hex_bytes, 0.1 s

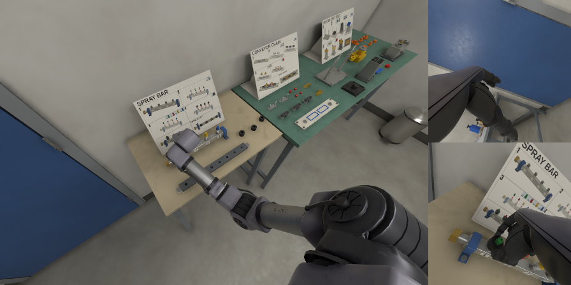R -160 714 441, -1 100 -1, -48 0 88, 13, tips 14 27 124, 22 67 125, 5 44 68, -11 40 61, -27 37 55. L -500 726 -164, -66 72 -18, 66 45 -61, 96, tips 15 12 123, 26 -105 124, 5 -106 125, -16 -106 122, -40 -102 103. Base. Head -53 56. Camera 1655, 0 83 56, 100 0 0

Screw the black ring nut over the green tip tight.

8008008007FB808A83FFF8007F48027FF80D8098008007F38008077EC7FF8077EE800800800800800800000800800800800800800800800800800800800800800800800800800800800
